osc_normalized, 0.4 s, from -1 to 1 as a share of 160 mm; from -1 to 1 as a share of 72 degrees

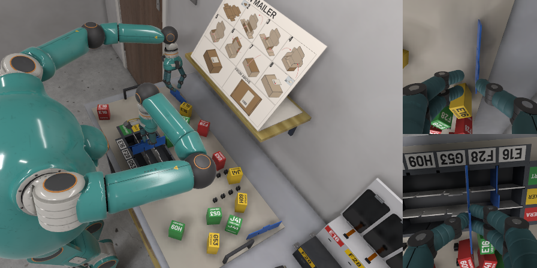R 349 25 137, 0 5 -100, 3 100 5, 0, tips 0 -8 145, 12 7 146, -12 7 146. L 600 287 99, 2 -28 -96, 100 9 0, 15, tips 0 16 145, 12 -15 146, -12 -15 147. Base. Camera 92 -623 990, 40 52 -76, 85 -51 10

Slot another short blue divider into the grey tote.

[-0.003, 0.024, -0.049, 0.002, 0.001, 0.018, 1.00, 0.000, 0.000, 0.000, 0.000, 0.000, 0.000, 0.000, 0.000, 0.000, 0.033, 0.023, -0.005, -0.007, 0.005, 0.024, 0.77, 0.000, 0.000, 0.000, 0.000, 0.000, 0.000, 0.000, 0.000, 0.000, 0.000, 0.000, 0.000]
